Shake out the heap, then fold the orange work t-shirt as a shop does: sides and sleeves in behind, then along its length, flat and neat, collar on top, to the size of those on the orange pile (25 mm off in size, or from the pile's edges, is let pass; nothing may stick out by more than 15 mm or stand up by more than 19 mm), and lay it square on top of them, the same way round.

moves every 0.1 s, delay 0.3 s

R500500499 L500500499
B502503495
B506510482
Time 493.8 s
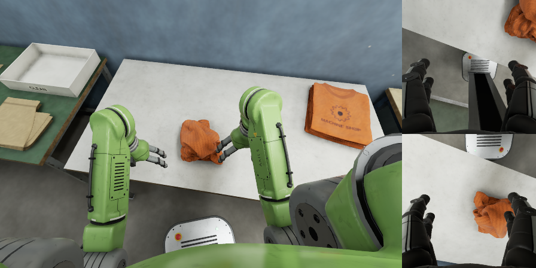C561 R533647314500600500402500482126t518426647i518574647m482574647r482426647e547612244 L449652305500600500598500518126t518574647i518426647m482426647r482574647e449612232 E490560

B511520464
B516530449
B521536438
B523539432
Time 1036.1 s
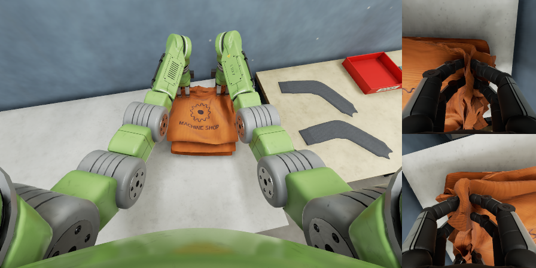C564 R523668388500600505501505400002t519489645i518508644m482508645r482491645e536607308 L480671388500600507499493600004t519507648i518487649m482489648r482510649e464605308 E500563

Lt500481490i500530485m500529485r500472485
hold
Lt500483491r500473485
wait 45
R500494497501500500500 L500493496501500500500
R500490495502500500500 L500488493
R500487493503500500500 L500485490501500500500
R500487491504500500500 L500485489501500500500
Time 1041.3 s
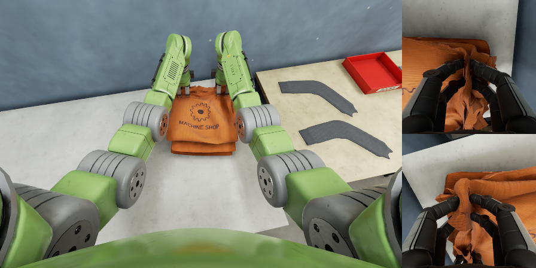C564 R523668388500600505501505400002t519489645i518508644m482508645r482491645e536607308 L480671389500600507499493600001t518505647i518488648m482490648r482508648e464604308 E500563

R500486490503500500500 L500484488502500500500
R500486489502500500500 L500485487502500500500
R500485488502500500500 L500485487502500500500
R500487488502500500500 L500487487502500500500
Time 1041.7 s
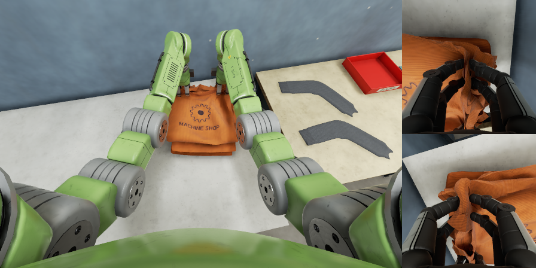C564 R523663385500600509501509400002t519489645i518508644m482508645r482491645e537610304 L480665385500600508499491600001t519505647i518488648m482490648r482508648e464607304 E500563

R500491492 L500491491
R501496496
hold
hold
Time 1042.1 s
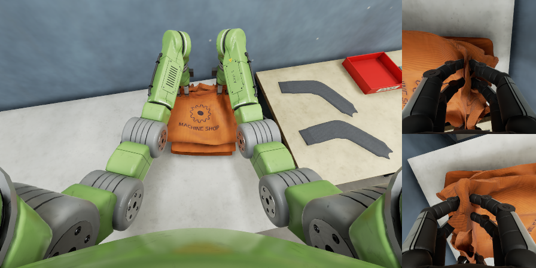C564 R523658381500599512501512401002t519489645i518508644m482508645r482491645e537613299 L480659381500599512499488599001t519505647i518488648m482490648r482509648e463610299 E500563

hold
hold
hold
hold
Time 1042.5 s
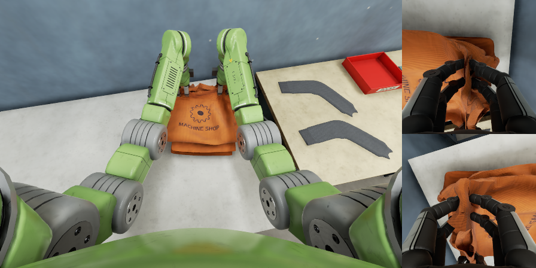C564 R523657381500599512501512401002t519489645i518508644m482508645r482491645e537613299 L480659380500599512499488599001t519505647i518488648m482490648r482509648e463610298 E500563

hold
hold
hold
hold
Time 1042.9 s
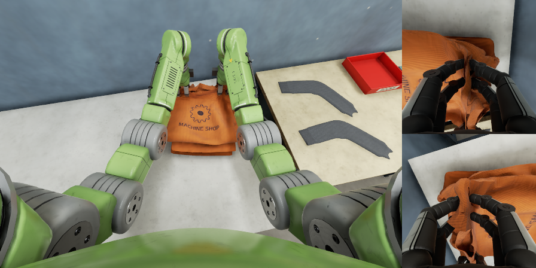C564 R523657381500599512501512401002t519489645i518508644m482508645r482491645e537613299 L480659380500599512499488599001t519505647i518488648m482490648r482509648e463610298 E500563

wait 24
R500502502 L499506504499500500500
R500506505 L499514509498500500500
R500507506499500500500 L500517511498500500500
R500507505 L500515511498500500500
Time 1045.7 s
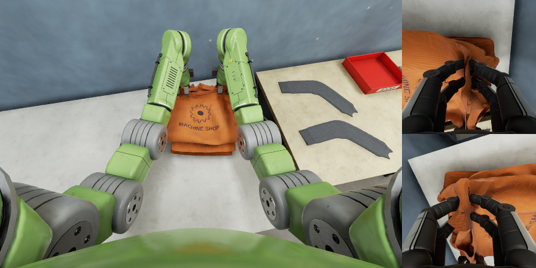C564 R523657381500599512501512401002t519489645i518508644m482508645r482491645e537613299 L480659380500599512499488599001t519505647i518488648m482490648r482509648e463610298 E500563

R500504503 L500511508
R500502501 L500507505499500500500
R500500500 L500504503
L500503503499500500500
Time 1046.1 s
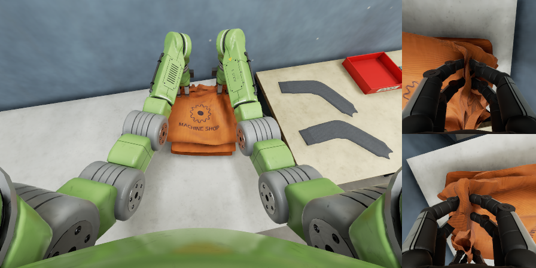C564 R523660383500599511501511401002t519489645i518508644m482508645r482491645e537612301 L480666385499600508499492600001t519505647i518488648m482490648r482508648e463607303 E500563

R500500499
hold
hold
R500499499
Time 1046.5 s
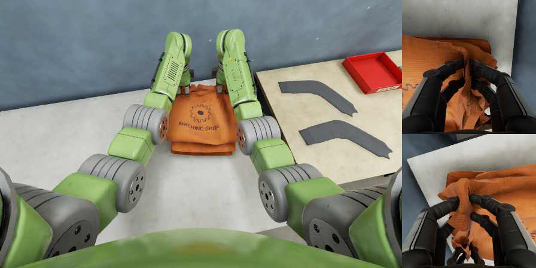C564 R523661384500599511501511401002t519489645i518508644m482508645r482491645e537611302 L480668387499600507499493600001t519505647i518488648m482490648r482508648e464605307 E500563

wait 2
Lt500487493i500524488m500523488r500478488
Lt500499497i500510495m500509495r500493495
Lt500511499i500497498m500495498r500507498
L499499499t500513500i500492499m500491499r500510499
Lt500512501i500490500m500490500r500511500
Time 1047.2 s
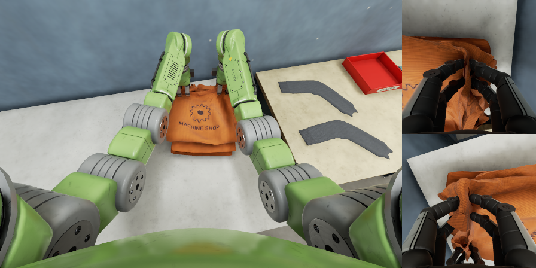C564 R523661384500599511501511401002t519489645i518508644m482508645r482491645e537611302 L480668387499600507499493600001t519505647i518488648m482490648r482508648e464605307 E500563

Lt500506500i500494500r500507500
Lt500501500i500498500m500498500r500502500
Lt500499500
L500499499t500498500i500502500m500503499r500498500
